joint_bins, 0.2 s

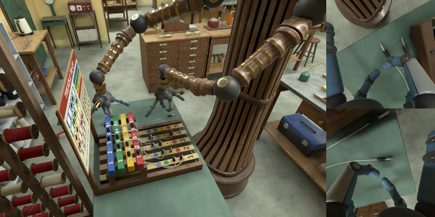R joints 50 72 -113 62 86 -62 112, 740 -459 43, -2 3 -100, -8 -100 -3, 14, tips 0 -17 163, 146 0 157, 0 17 163, -146 0 157. L joints -10 53 -93 82 55 -84 -3, 418 -262 44, -2 3 -100, 14 99 3, 14, tips 0 17 162, 145 0 158, 0 -17 163, -145 0 159. Torso joints 502. Base. Camera 1078 470 853, -51 -58 -63, -75 66 -1

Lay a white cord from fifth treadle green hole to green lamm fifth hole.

128 128 127 131 129 133 157 18 128 128 128 128 128 128 128 128 128 128 128 128 130 134 119 129 131 131 103 19 128 128 128 128 128 128 128 128 128 128 128 128 129 128 128 128
